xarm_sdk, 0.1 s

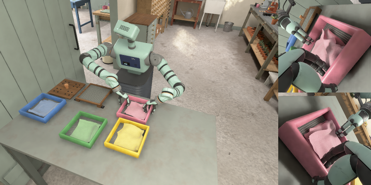R 560 111 39, 21 -1 -98, 2 100 0, 27, tips 13 19 104, 17 59 105, 4 59 105. L 563 308 38, 20 -1 -98, 2 100 0, 27, tips 12 -19 104, 18 -59 105, 3 -59 105. Base. Camera 1351 465 858, -74 -22 -63, -32 95 4
right.set_servo_cartesian([560.1, 111.3, 39.0, -179.9, 12.1, 178.9])
right.set_gripper_position(287)
right.move_thumb(12.6, 19.5, 104.2)
right.move_index(17.4, 59.1, 105.3)
right.move_middle(3.5, 59.3, 104.8)
left.set_servo_cartesian([563.2, 308.2, 38.3, -179.7, 11.8, 179.1])
left.set_gripper_position(287)
left.move_thumb(12.4, -19.3, 104.1)
left.move_index(17.5, -59.1, 105.4)
left.move_middle(3.2, -59.1, 105.3)
base.move(0.0, 0.0, 0.0)

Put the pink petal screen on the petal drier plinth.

right.set_servo_cartesian([560.0, 111.2, 39.0, -179.9, 12.1, 179.0])
right.set_gripper_position(212)
right.move_thumb(12.6, 24.5, 104.2)
right.move_index(17.4, 54.1, 105.3)
right.move_middle(3.5, 55.3, 104.8)
left.set_servo_cartesian([563.2, 308.2, 38.5, -179.7, 11.8, 179.1])
left.set_gripper_position(213)
left.move_thumb(12.4, -23.3, 104.1)
left.move_index(17.5, -54.1, 105.4)
left.move_middle(3.2, -54.1, 105.3)
